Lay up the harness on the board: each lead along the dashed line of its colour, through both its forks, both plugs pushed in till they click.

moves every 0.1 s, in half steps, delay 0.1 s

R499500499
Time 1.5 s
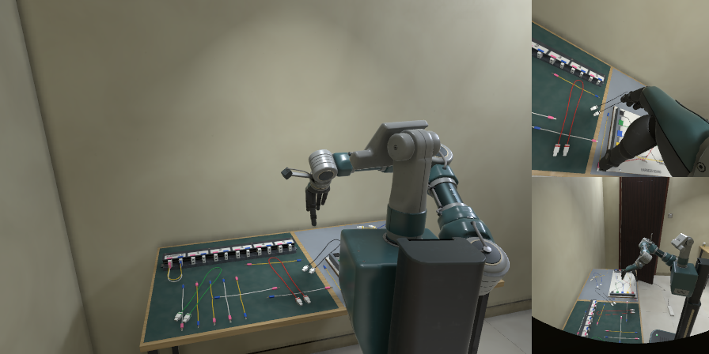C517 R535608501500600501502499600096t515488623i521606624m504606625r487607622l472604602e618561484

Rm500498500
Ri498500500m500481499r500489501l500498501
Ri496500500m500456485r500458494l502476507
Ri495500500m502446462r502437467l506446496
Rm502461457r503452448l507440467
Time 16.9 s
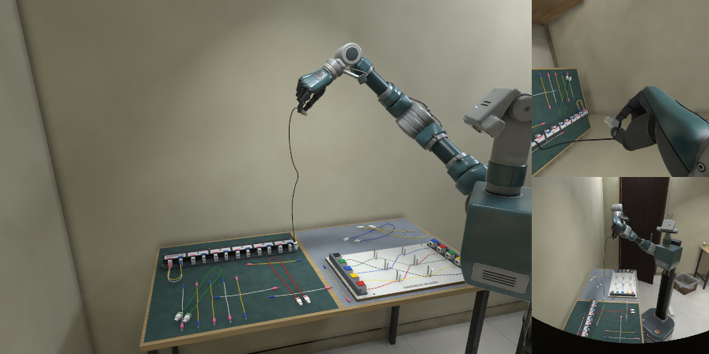C517 R531526532459584534429494430002t515535624i516560625m506545562r490543556l478542551e628538534

R588574491501478477500e557538549
R598578490499480477500
R601578490497482476500
R604574491496484480500
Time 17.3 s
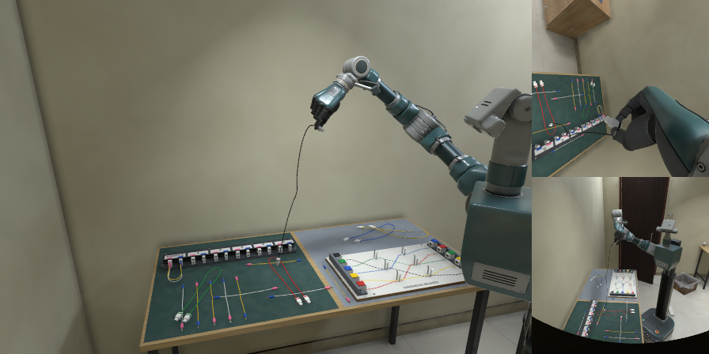C517 R547541531466589531439504421002t515535624i516560625m506545562r490543556l478542551e639545543

R607572491494486481500e580550539
R610570491494488484500e586550533
R612568491492490485500e590550527
R610568491491490487500
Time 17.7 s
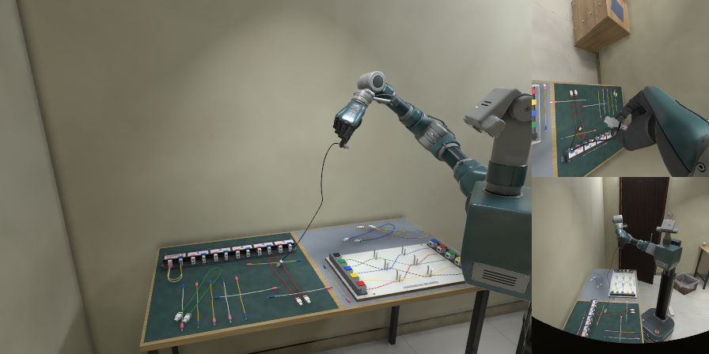C517 R565554530473593526447508415002t515535624i516560625m506545562r490543556l478542551e655555551

R608570492491490487500
R607574491489488488500
R605576492491488490500
R604578493491488492500
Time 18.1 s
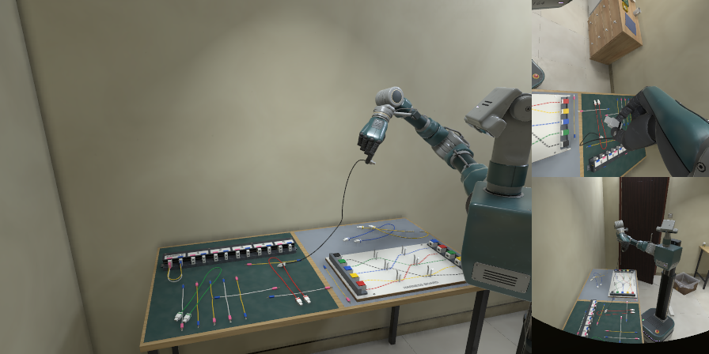C517 R590570528480596518455507411002t515535624i516560625m506545562r490543556l478542551e673567554

R601580493491486492500
R601582493489484491500
R595586493488484489500
R590590495486484491500
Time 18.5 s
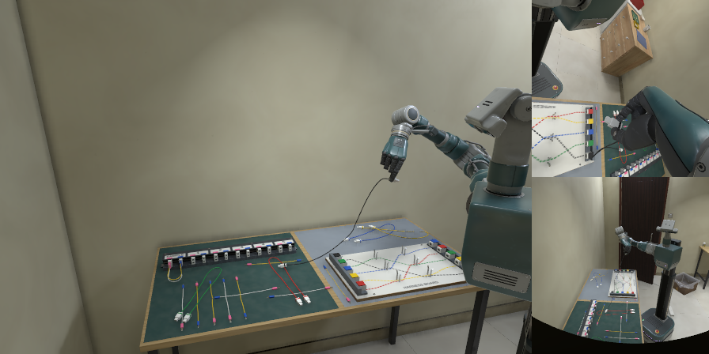C517 R611587527483598510465503406002t515535624i516560625m506545562r490543556l478542551e694578550

R584596495485482489500
R580598496484480491500
R577602496484480488500e564518457
R574602496485480489500
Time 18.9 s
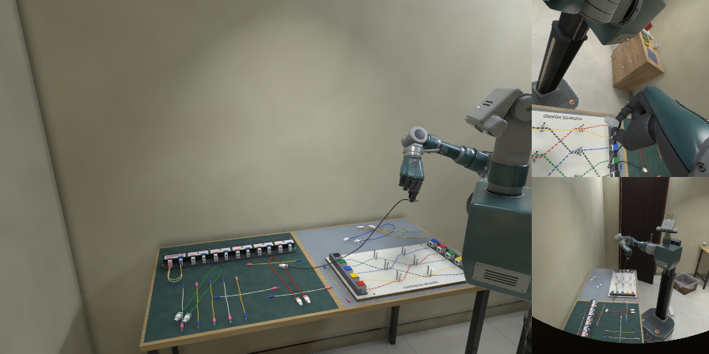C517 R629606526489599498477495403002t515535624i516560625m506545562r490543556l478542551e711584541

R575600495488478489500
R578596495492478491500
R580594493496478493500
R580590493500478497500
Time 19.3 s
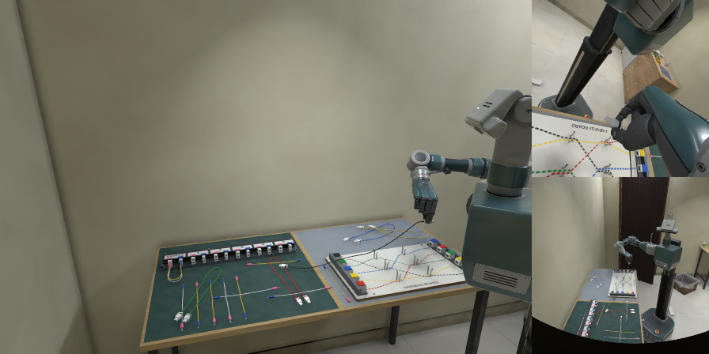C517 R645627525497599488491487401002t515535624i516560625m506545562r490543556l478542551e721585533

R581586492503476500500
R581586492503476500500
R575586495506478500500
R567586497507482499500
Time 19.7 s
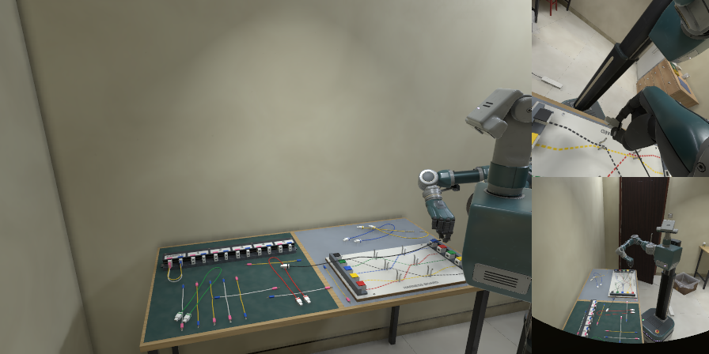C517 R661645523500599488507488401002t515535624i516560625m506545562r490543556l478542551e728583525

R557586498508486501500e518520478
R545586500508488501500
R531580502510492502500
R523568501
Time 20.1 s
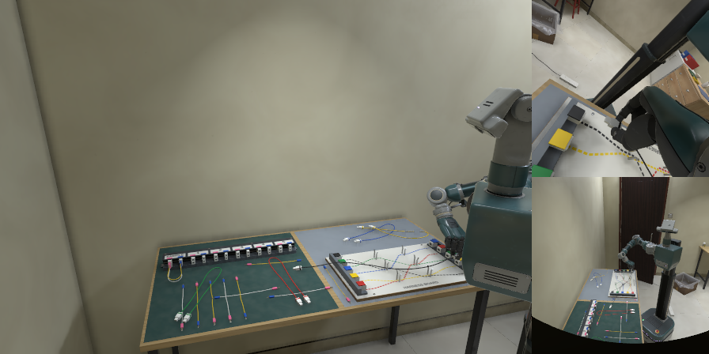C517 R673663524501600492517492402002t515535624i516560625m506545562r490543556l478542551e732584521

R511550501504498502500
R506530500
R500514500
hold
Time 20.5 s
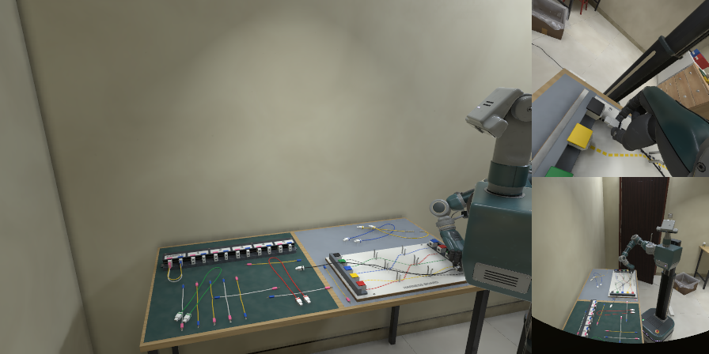C517 R677674524500600495520495402002t515535624i516560625m506545562r490543556l478542551e730584523

R499500499
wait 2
R505496493503498497500
R509494489506496495500
R510496491
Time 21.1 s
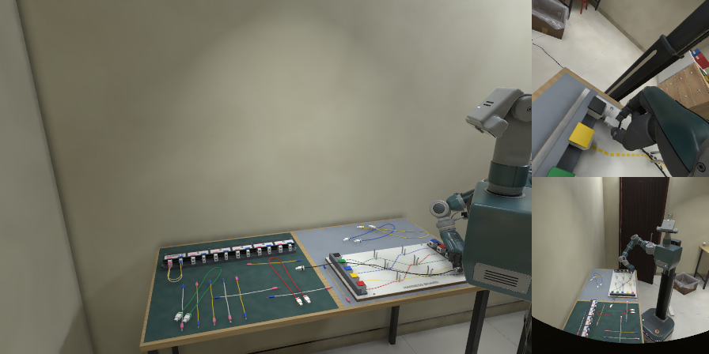C517 R677675524501600496520496402002t515535624i516560625m506545562r490543556l478542551e730584523

R507498496
R507500502
R508500501
R508500501501502499500e508504491
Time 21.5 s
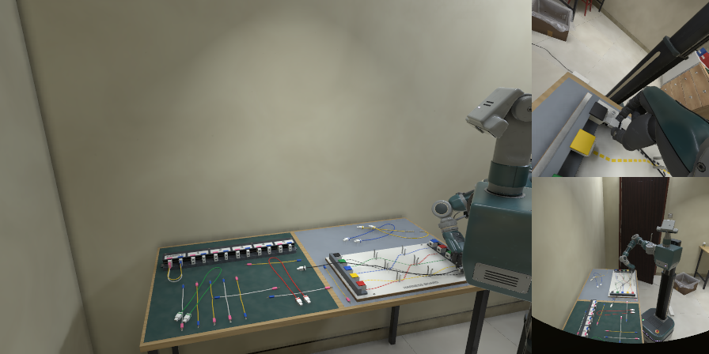C517 R679674523503600498521498402002t515535624i516560625m506545562r490543556l478542551e731583522

R508498501501506499500
R508500501499506499500
R508500501499506499500
Rt505517494
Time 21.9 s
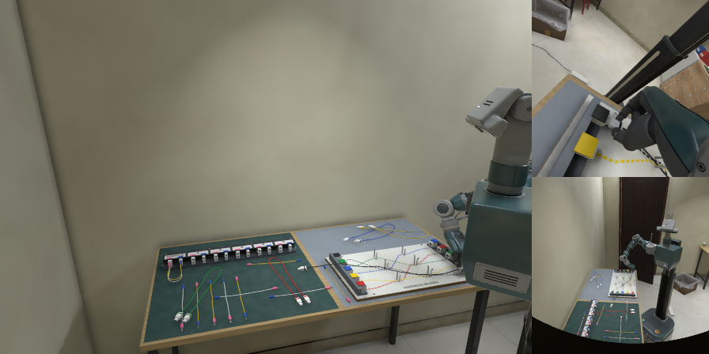C517 R680674523503600498519498402002t514536624i516560626m506545562r490543556l478542551e732583520

hold
hold
R499500501502504487500
R496500501503508476500t507517494
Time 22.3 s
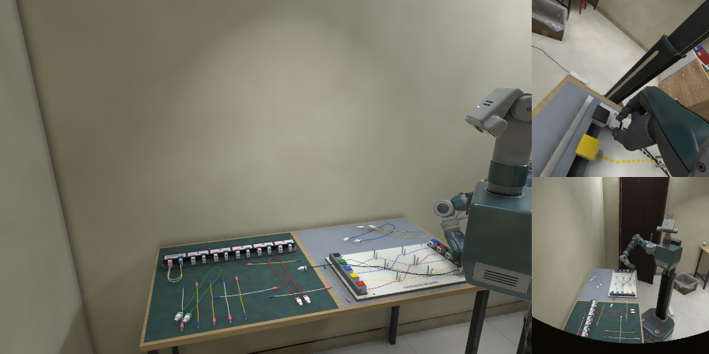C517 R681674523503600498517497402001t513536623i515560626m506545562r490543556l478542551e732583520

R499502501501506480500
R506500500
R508500501500502497500
hold
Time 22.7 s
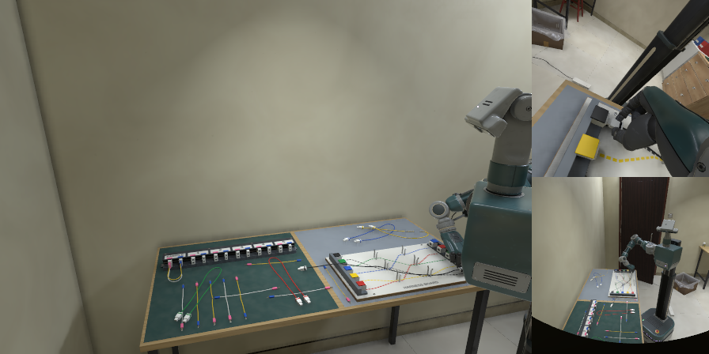C517 R680674524513599498513496401002t514536624i515560626m506545562r490543556l478542551e729584524

hold
hold
R500500497504492489500
R497500497504486480500
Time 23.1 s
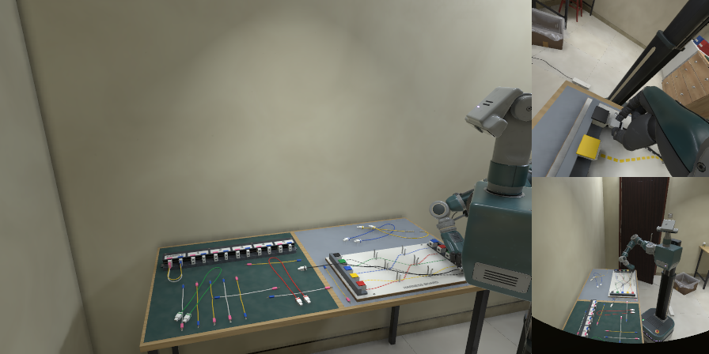C517 R681674524513599498512496401002t514536624i515560626m506545562r490543556l478542551e729583524

R500500497504488483500
R506500500501496492500
hold
hold
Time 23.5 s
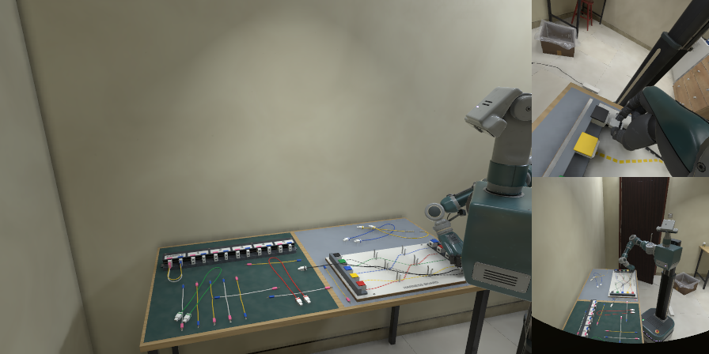C517 R680674524522597501518497402002t515536624i515560626m506545562r490543556l478542551e725584529

R507500499
hold
hold
R504502499502492490500t506524490i505475489
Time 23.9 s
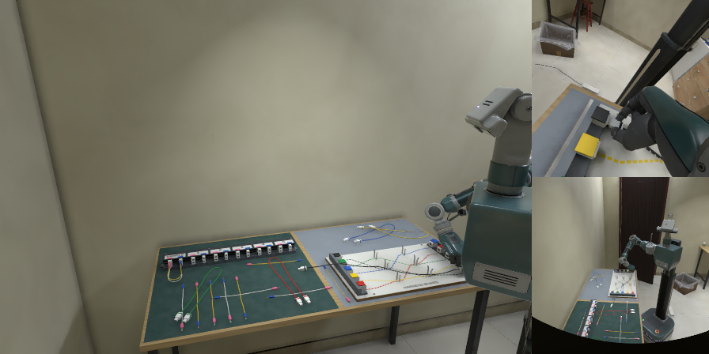C517 R681674524522597500518496402002t515536624i515560626m506545562r490543556l478542551e725584529

R503502497502486485500t506526489i505473488
R504502499504488486500i505473487
R507500499502496493500
R510500499
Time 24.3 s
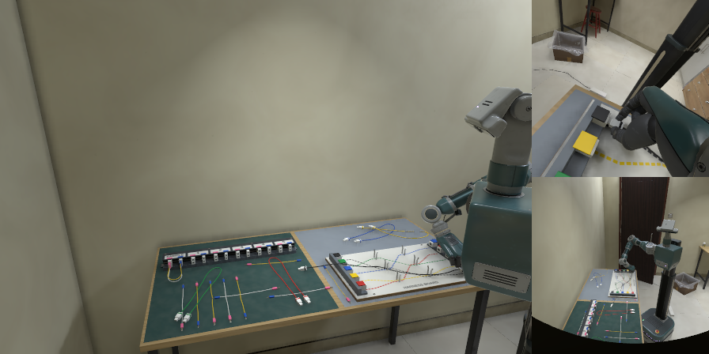C517 R681675524529596503524496403001t516536624i516560626m506545562r490543556l478542551e722584532

Rt504519492i503478491
R503502500501500501500t502507498i501493498
R499500499500500506500t501500500i501501500
R495500497499500511500t501499500i501501500
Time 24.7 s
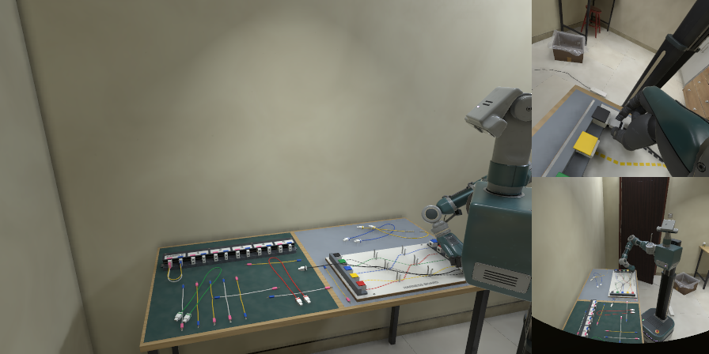C517 R681675524528596503524496403002t515536624i515561626m506545562r490543556l478542551e722584532

R492500494497500518500t500498500i500501500
R485502492498502534500t500499500e535502461
R478502490496504547500t500503499i500494498m500499512r500497510l501497508
R485500492496502535500t501514496i502484495m500499509r500497508l501498507
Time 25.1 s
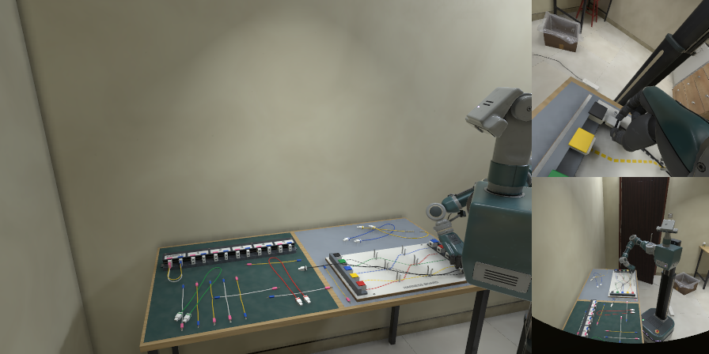C517 R678675523511599502523499403005t515534624i516563626m506545563r490543556l478541551e726584528

Rt502524491i504476490m500500504r500499503l500500503
R497500500500500503500m500500497r500500497l501500498
Rt501511496i502490496l501501498
Rt500507498i501493498m500500497r500500497l501501498
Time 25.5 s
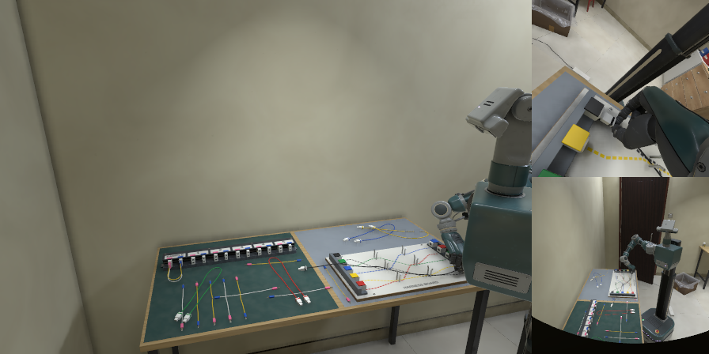C517 R676675522500600500523500403000t516540623i517555624m507544569r490541561l479540556e731584522

R499500499m500500497l500500498
R501500499t500508497i501492497m500500497r500501497l500500498
R503500500i501491497m500500497l500500498
R506498500l500501498
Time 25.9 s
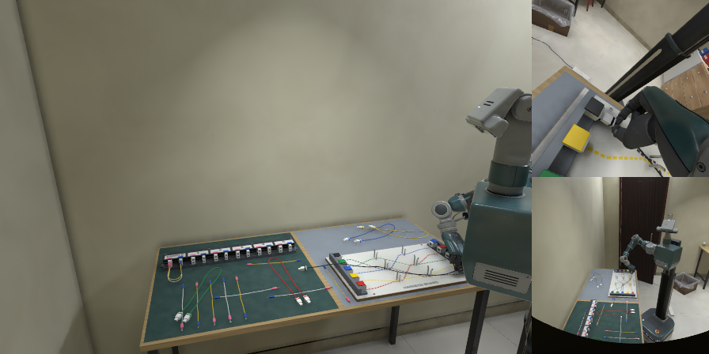C517 R677675522500600500523500403000t516540623i516555624m507544565r490541558l479540553e731584522

R510498502t501509497m500501498r499501499
R514498501t501511496i502490496r499501499l500501499
R517498501t501514495i502487495
R520498501t502516494i503485494r500501499
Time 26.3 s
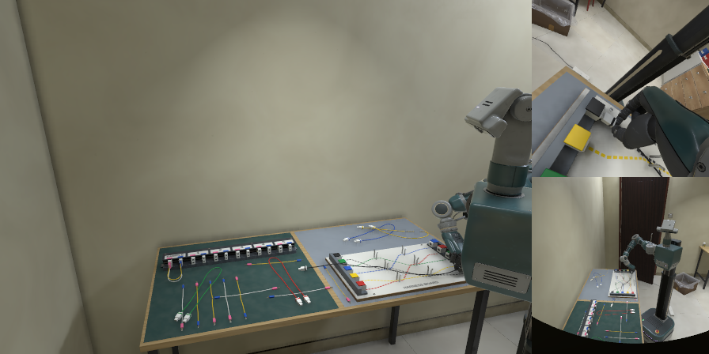C517 R677675523499600500523500403000t515540623i516555624m507545563r490542556l478542551e731583521

R521500503t502519492i503482492
R521502503t502522491i504479490
Rt502524489i502476488
hold
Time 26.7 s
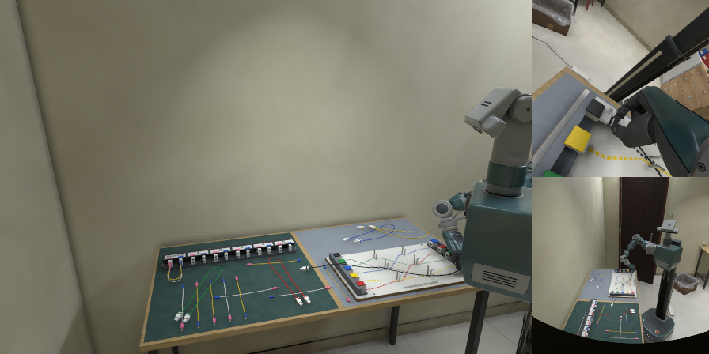C517 R678674523499600500523500403000t516542623i519555625m507545563r490543556l478542551e732583520

Rt503522489i504475487
hold
R514502501
R515504502
R518504503
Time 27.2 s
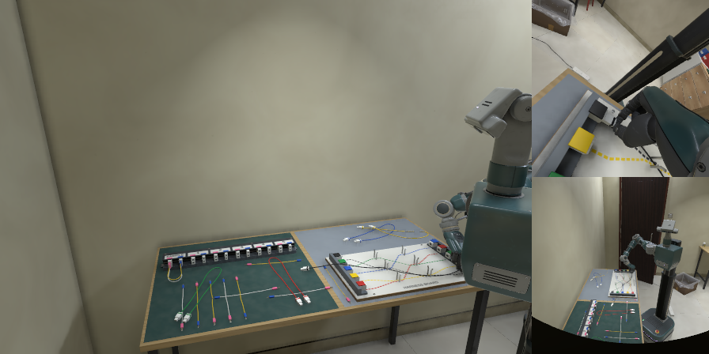C517 R678675523499600500523500403000t514543622i516556625m507545563r490543556l478542551e732583520

hold
R515502502t503519491i504477489m500500501r500500501
R507502499t502506497i502490495m500498503r500498503l501499503
R501500499t501490501i499505500m500500506r500498505l501498507
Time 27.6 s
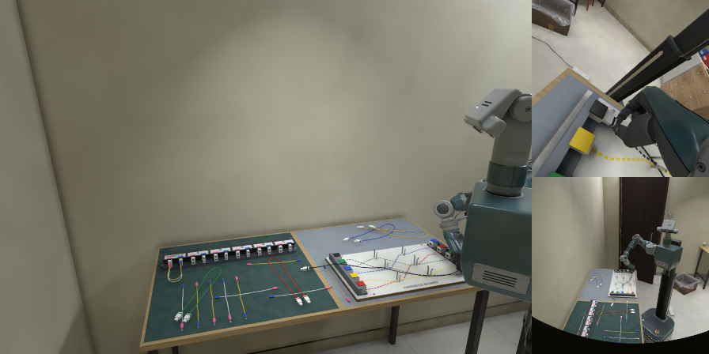C517 R678675523499600500523500403000t514543622i516556625m507545563r490543556l478542551e732583520

R497500497t501485502i499510501m500499506r500498508l500498505
R496498496t502483502i499512501
Rt500490501i499510501m499500502r500500504l500500502
R498492494t500497500i500503500m499500502
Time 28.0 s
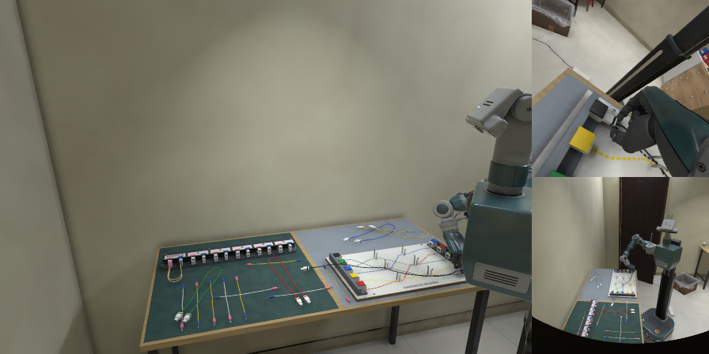C517 R678675523500600500522500403009t515530624i515565625m507543570r490540564l478539557e732583521

R497484497i500499500m500500502
R493466498499504499500t500501500m500500502l501500501
R484442500497514497500m500500502e511502482
R466424504498530494500m500500502e508508485
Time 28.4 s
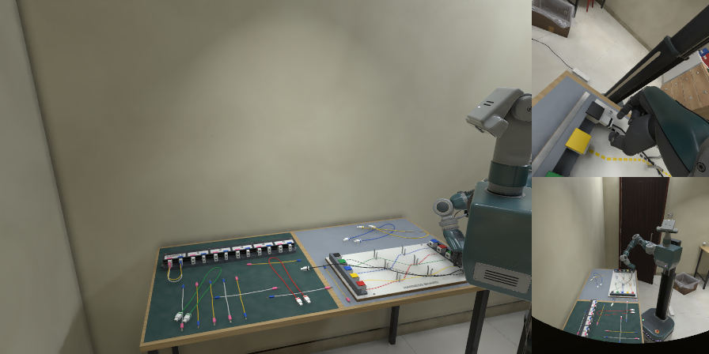C517 R678672523500600500522500402014t515527624i515567625m506543572r490540566l479539559e732583520

R443416505495546491500e499510499
R419426508494560490500e486512518
R400444511494566490500e477514534
R389466513494570490500
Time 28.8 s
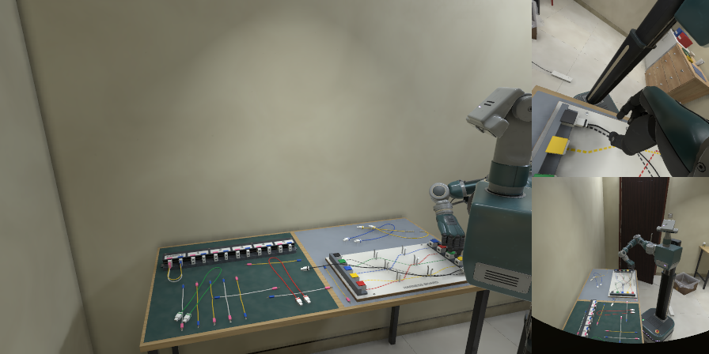C517 R670658524504600497499497400013t515527624i515567625m506543574r490540566l479539559e733584519

R380486513495570491500
R376498511496570493500
R375502509496570493500
R376502511499570493500
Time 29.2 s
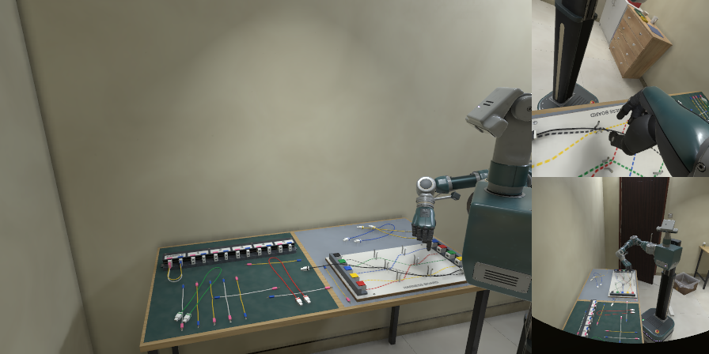C517 R648652526508599490453495412013t515527624i515567625m506543574r490540566l479539559e725586529

R380502513499572493500
R385504511499572493500
R388504509500570494500
R392502508503568495500
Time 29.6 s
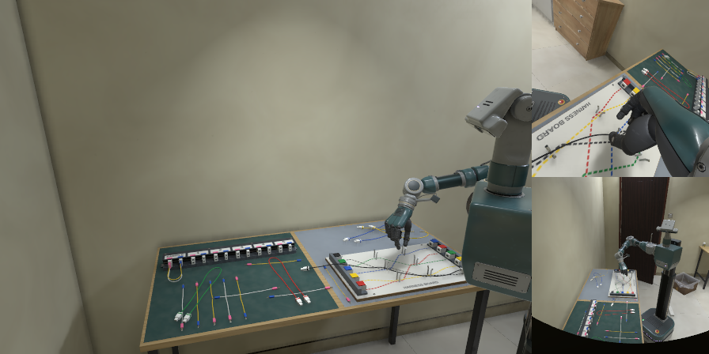C517 R624652529508598484417498444013t515527624i515567625m506543574r490540566l479539559e715586539

R398502508505568493500
R402502507505568493500
R403502506505568493500
R405502504506568495500e411502539
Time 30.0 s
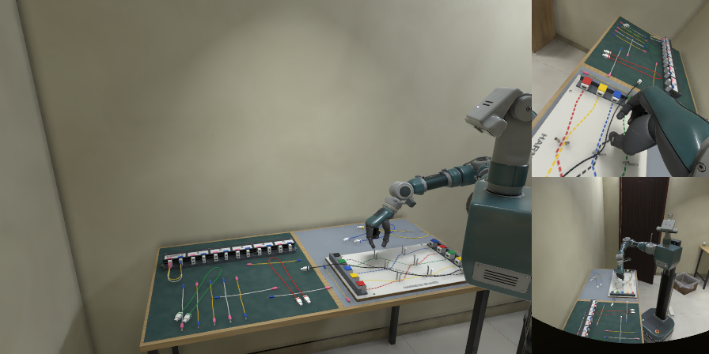C517 R601653531505598483400504494013t515527624i515567625m506543574r490540566l479539559e702587547

R403502506506568495500e397498538
R403500506507568496500
R405500507507570496500
R406500506509570498500
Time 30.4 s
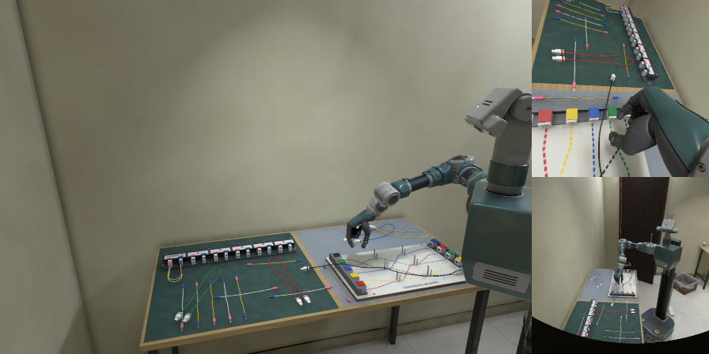C517 R581653533502599484408508539013t515527624i515567625m506543574r490540566l479539559e682587554

R409502506510570499500
R412502503510570499500
R412506503510570496500e357510483
R415514503510570496500e356512470
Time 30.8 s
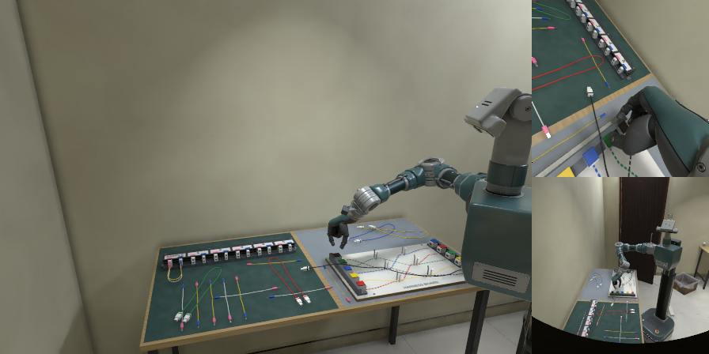C517 R565654535496599488433506574013t515527624i515567625m506543574r490540566l479539559e655590556

R418526504510570494500e361520458
R425538503510570494500e369532445
R432548502507566493500e379538436
R445550501507558493500e400538436
